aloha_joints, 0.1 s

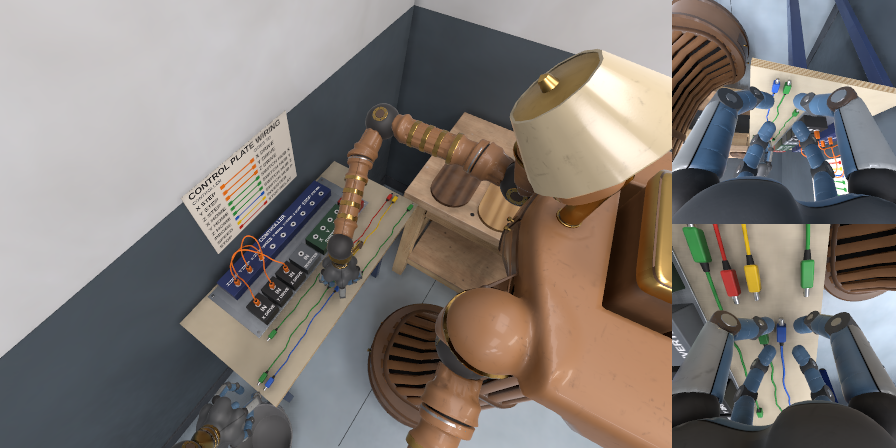R joints 10 91 -116 114 79 -66 -20, 473 88 48, 0 0 -100, -58 81 0, 43, tips 0 -32 179, 31 0 179, 0 31 179, -31 0 179. L joints 96 73 -92 95 102 -85 -127, 515 579 127, 9 -49 -87, 59 72 -35, 44, tips 0 31 179, 32 0 179, 0 -32 179, -31 0 179. Torso joints 393. Base. Camera 230 510 1221, 28 -46 -84, -86 -50 -1
[1.682, 1.276, -1.605, 1.666, 1.788, -1.482, -2.224, 0.22, 0.000, 0.031, 0.179, 0.032, 0.000, 0.179, 0.000, -0.032, 0.179, -0.031, 0.000, 0.179, 0.183, 1.585, -2.029, 1.982, 1.386, -1.147, -0.357, 0.22, 0.000, -0.032, 0.179, 0.031, 0.000, 0.179, 0.000, 0.031, 0.179, -0.031, 0.000, 0.179, 0.393, 0.000, 0.000, 0.000]

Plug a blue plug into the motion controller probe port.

[1.683, 1.276, -1.605, 1.668, 1.788, -1.481, -2.222, 0.23, 0.000, 0.031, 0.179, 0.032, 0.000, 0.179, 0.000, -0.032, 0.179, -0.031, 0.000, 0.179, 0.158, 1.558, -2.040, 1.952, 1.365, -1.143, -0.351, 0.23, 0.000, -0.032, 0.179, 0.032, 0.000, 0.179, 0.000, 0.031, 0.179, -0.031, 0.000, 0.179, 0.393, 0.000, 0.000, 0.000]
